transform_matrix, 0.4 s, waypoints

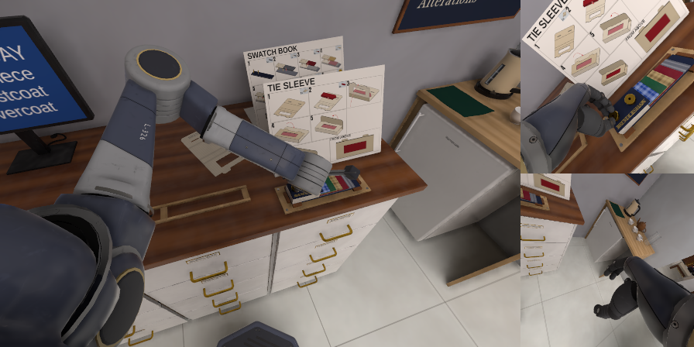R 251 -452 239, 0 0 -100, 99 -17 0, 63, tips 15 8 124, 24 85 125, 6 86 125, -10 40 66, -21 39 60. L 514 70 77, 5 1 -100, -92 -38 -5, 8, tips 15 -35 124, 23 -59 125, 6 -59 126, -10 -40 66, -22 -39 60. Base. Head 21 50. Camera 106 26 603, 60 23 -77, 36 -93 0
right matrix: 0.171 0.985 -0.004 0.251 0.985 -0.171 -0.003 -0.452 -0.003 -0.003 -1.000 0.239; gripper: 0.063; thumb: 0.015 0.008 0.124; index: 0.024 0.085 0.125; middle: 0.006 0.086 0.125; ring: -0.010 0.040 0.066; little: -0.021 0.039 0.060
left matrix: 0.383 -0.922 0.051 0.514 -0.924 -0.382 0.015 0.070 0.006 -0.053 -0.999 0.077; gripper: 0.008; thumb: 0.015 -0.035 0.124; index: 0.023 -0.059 0.125; middle: 0.006 -0.059 0.126; ring: -0.010 -0.040 0.066; little: -0.022 -0.039 0.060
base: 0.000 0.000 0.000
head: 0.366 0.874

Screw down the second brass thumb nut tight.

right matrix: 0.171 0.985 -0.005 0.251 0.985 -0.171 -0.003 -0.452 -0.004 -0.004 -1.000 0.239; gripper: 0.062; thumb: 0.015 0.007 0.124; index: 0.024 0.086 0.125; middle: 0.007 0.086 0.125
left matrix: 0.539 -0.841 0.044 0.514 -0.842 -0.538 0.031 0.070 -0.003 -0.054 -0.999 0.065; gripper: 0.010; thumb: 0.015 -0.034 0.124; ring: -0.010 -0.040 0.067; little: -0.021 -0.039 0.060
head: 0.367 0.872
